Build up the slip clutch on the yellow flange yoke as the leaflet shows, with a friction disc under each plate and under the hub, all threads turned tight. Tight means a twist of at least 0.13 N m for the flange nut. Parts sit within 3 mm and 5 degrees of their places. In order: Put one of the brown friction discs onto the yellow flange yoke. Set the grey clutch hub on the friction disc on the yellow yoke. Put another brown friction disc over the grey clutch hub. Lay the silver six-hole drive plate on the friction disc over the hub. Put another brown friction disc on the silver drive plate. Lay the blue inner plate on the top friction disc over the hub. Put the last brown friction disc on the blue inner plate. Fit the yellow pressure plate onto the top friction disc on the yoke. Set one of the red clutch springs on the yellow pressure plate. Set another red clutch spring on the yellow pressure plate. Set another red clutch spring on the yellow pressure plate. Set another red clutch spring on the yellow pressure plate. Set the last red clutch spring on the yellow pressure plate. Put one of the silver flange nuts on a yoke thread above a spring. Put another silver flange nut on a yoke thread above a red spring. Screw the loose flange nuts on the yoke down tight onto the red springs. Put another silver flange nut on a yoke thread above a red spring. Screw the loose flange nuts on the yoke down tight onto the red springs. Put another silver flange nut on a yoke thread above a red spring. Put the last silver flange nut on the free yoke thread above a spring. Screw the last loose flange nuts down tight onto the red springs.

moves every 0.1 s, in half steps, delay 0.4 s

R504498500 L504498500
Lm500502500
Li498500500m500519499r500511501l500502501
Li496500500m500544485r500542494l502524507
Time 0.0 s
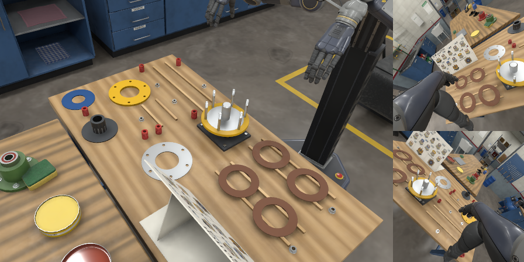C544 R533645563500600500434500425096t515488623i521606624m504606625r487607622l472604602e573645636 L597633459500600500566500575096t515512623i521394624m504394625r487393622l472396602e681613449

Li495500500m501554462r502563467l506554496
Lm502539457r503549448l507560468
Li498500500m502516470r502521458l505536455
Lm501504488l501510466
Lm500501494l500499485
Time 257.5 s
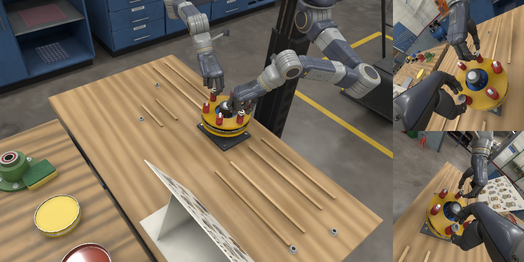C544 R524682497501600500546500411029t515526624i523569625m507571625r490541562l478541556e485645592 L547683467499600498599501490029t515476624i524432625m506432625r490461562l478461556e646654478

R509498479r500499501 L524498494
R549498511r500499501 L523498547
R575498541l501499501 L510498588500500500500
R544498565t503500501e484504531 L477500582i501505500
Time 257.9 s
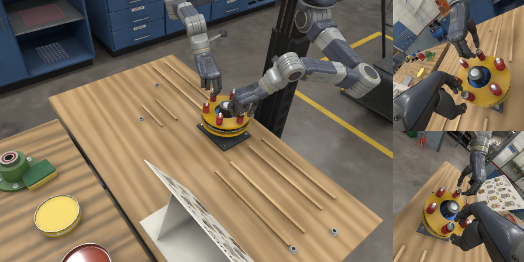C544 R521682495501600500546500411029t515525624i523569625m507570626r490541564l478541558e486644590 L548682464499600499599501490030t515476624i524431625m506431625r490460565l479461558e645654477

R500496568t510505501e477504548 L452500537
R441498522t503502500e486504531 L456498465
R420502469t500501500e504502494 L479500417
R448504439m498494498e518494461 L522502432
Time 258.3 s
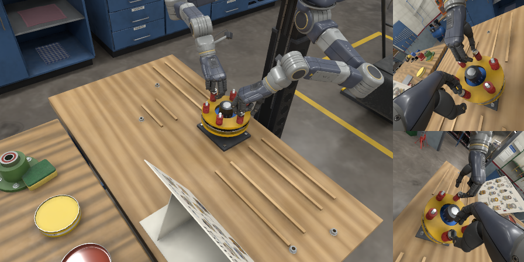C544 R527683494499600500546501411035t507519624i523569625m507570626r490540565l478539559e486643589 L551682468499600499600501491033t515476624i523428625m505427626r490460566l478461559e649654480

R500504442t499500500i499495499m499495498e525492448 L551502477
R559498486m500499500e514494471 L549498543
R581494537e498498502 L524494589
R544496565e484504531 L481498581i501504499
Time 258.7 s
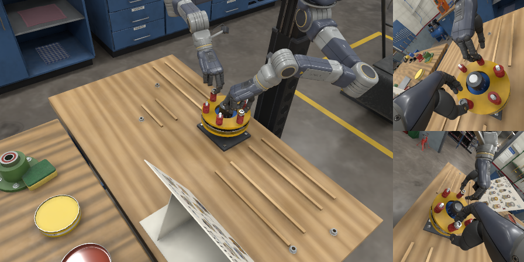C544 R522682500500600500547499412034t516524625i525574626m507574627r490540566l479539559e484644594 L544682465500600500600500490034t518479625i523431626m506430625r490460566l478460559e642652475

R498496566t510506500e479510547 L450500537
R441500520t503502500e488510531 L454500465
R420504469t500501500e502500496 L477502417
R446506439t499500500 L522502430
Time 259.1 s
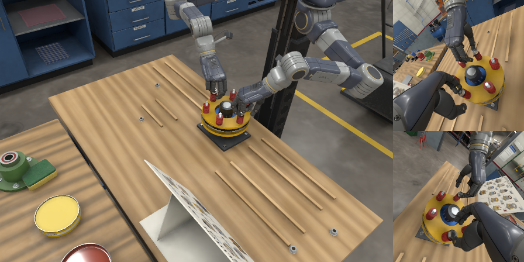C544 R527683495499600500546501411035t507519624i524569625m507569625r490540566l479539559e486643589 L551682468499600499600501491034t515476624i523428626m505427626r490460566l478460559e649655480

R498504440m499494499 L552500475
R559498486m499499499 L549498545e548510529
R583494537 L522494591e531506520
R544496567m500501500 L481498581e486498493
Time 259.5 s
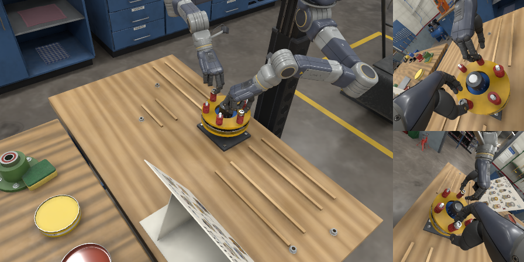C544 R522682500501600500547499412034t516524625i525573626m507574627r490540566l479539559e484644594 L544682465501600500599499490034t519480625i523431625m506430625r490460566l478460559e642653475

R498496566t510506500 L450500535
R441500518t503502499 L454500465
R420504469t500501500e502500496 L479502417
R448506441t499500500m498494499e516490463 L522502430
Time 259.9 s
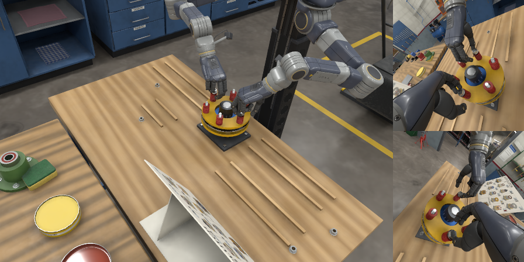C544 R527683495499600500546501411035t507519624i524569625m506569625r490540566l479539559e486643589 L551683468499600499600501490034t515476624i523428626m505427626r490460566l478460559e649654480

R500504440e525490448 L551500477
R559498486e516496469 L549498545
R581494537e498496502 L524496589
R544496565e482500533 L481498581
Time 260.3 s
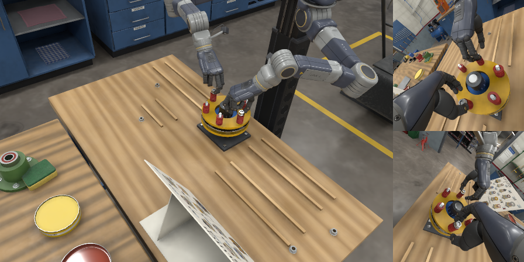C544 R522682500501600500547499412034t516524624i525574626m507574626r490540566l479539559e484644594 L544683465500600500599500490034t519480625i523431625m506430625r490460566l478460559e642653476

R498496564t509506500m500501500 L450500537
R441500520t502502500 L454500463
R420502469 L477502415e469486480
R448506439m499494498 L522502432e510492501
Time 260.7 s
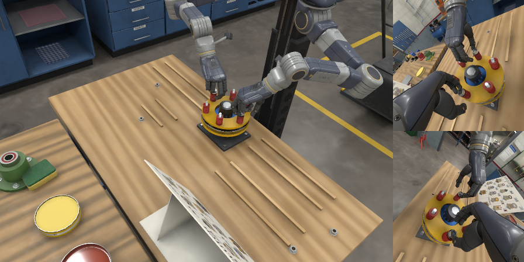C544 R527683495499600501546501411035t507519624i524569625m506569625r490540566l479539559e486642589 L551683468499600499600501490034t515476624i523428626m505427626r490460566l478460559e649655480

R500504442m500494499 L553500477
R559498486m500499500 L549498545
R580494535e498492500 L522494591
R544496565 L479498582
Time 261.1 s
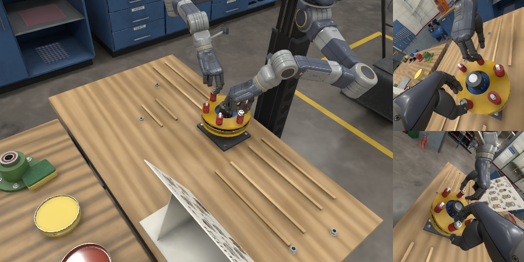C544 R522682500501600500547499412034t515524624i525574626m506574626r490540566l479539559e484644594 L544683465500600500599500490034t518480625i523431625m506430625r490460566l478460559e642653476

R498496566t509506500 L450500535
R441500520 L454500463e452484469
R420504469t500501500 L479502417e471484480
R448506439m499494498 L524502432e506496502
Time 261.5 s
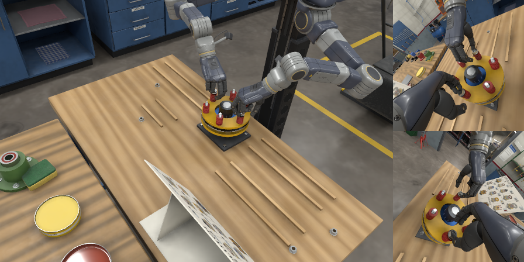C544 R526683493499600500546501411032t508521624i524569625m506569625r490540566l479539559e486642589 L551683466499600500600501490034t515476624i523425626m506430625r490460566l478460559e649655480

R500502440m499494499 L553500477t495495499e539508522
R557498486m500499500 L547498543t499499500e546514529
R581494537 L522496589e527514522
R544496565 L481498581e488502495
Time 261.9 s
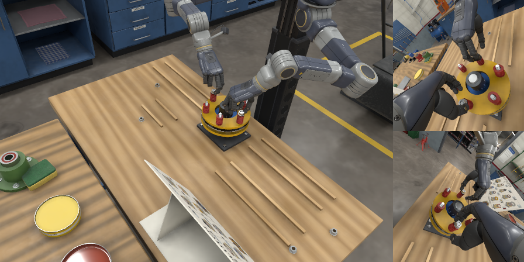C544 R522683500501600500547499412034t516525624i525574626m507574626r490540566l479539559e483644594 L544683465501600500599499490035t519480625i523431625m506430625r490460566l478460559e642653476

R500498566t510505500 L452500535e452490471
R441500520t503502500 L454500463
R422502473 L475502421t501500500
R458504463t499500500e507494482 L507502457
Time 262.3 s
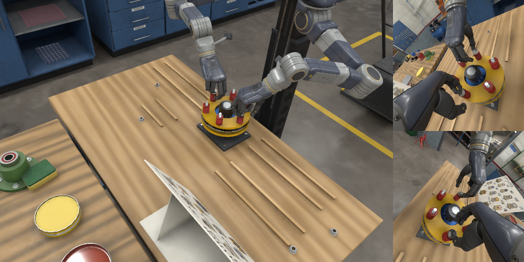C544 R527683495499600501546501411034t507520624i524569625m506569625r490540566l479539559e485642589 L551683468499600499600501490033t514476624i523428626m505427626r490460566l478460559e649655480

R515504481m499493498e507490482 L527500512t495495499
R532498500i499496500m500499500 L524498533t499498499
Ri500499500 L513494521t500499500
hold
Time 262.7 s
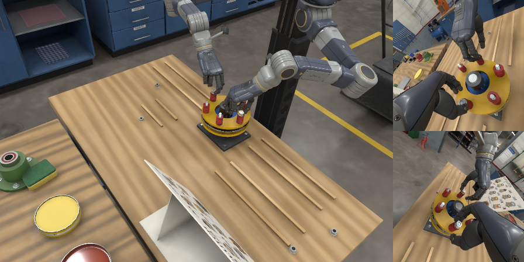C544 R522683500500600500547499412034t516525625i525573626m507575627r490540566l479539559e483644594 L544683465500600500600500490035t519480625i523431625m506430625r490460566l478460559e641653476

hold
Ri500501500
hold
hold
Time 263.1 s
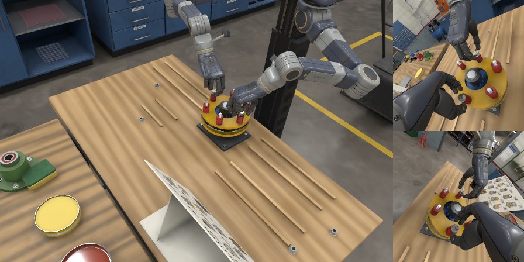C544 R524683498500600500546500411029t515524625i524569625m506569626r490540566l479539559e484643592 L548683467500600500599500490030t515475624i523431625m506430625r490460566l478460559e645655478

hold
hold
L502498504
hold
